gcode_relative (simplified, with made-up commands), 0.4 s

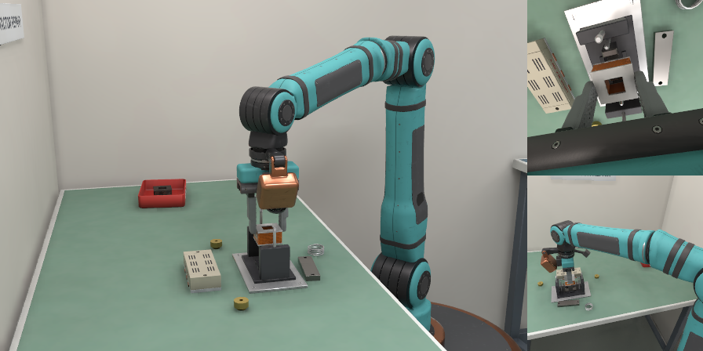R 487 399 955, 0 0 -100, -100 -8 0, 47. Camera 649 1530 1359, -13 -96 -26, -99 14 0

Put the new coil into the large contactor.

G91 G1 X0.0 Y0.7 Z-8.0 A0.0 B0.0 C0.0 S39.5
